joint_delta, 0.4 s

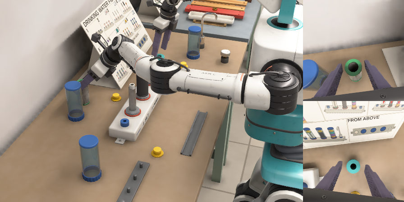R joints 105 54 -116 83 -88 68 43, 568 -381 921, 20 -5 -98, -25 -97 0, 65. L joints 85 -1 -95 47 -126 58 62, 744 9 935, 67 1 -74, 1 -100 0, 64. Torso joints 369. Base. Camera 51 1238 1807, 27 -78 -56, -95 -32 0

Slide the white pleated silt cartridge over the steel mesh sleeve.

L497498499497499497500460 B500500500
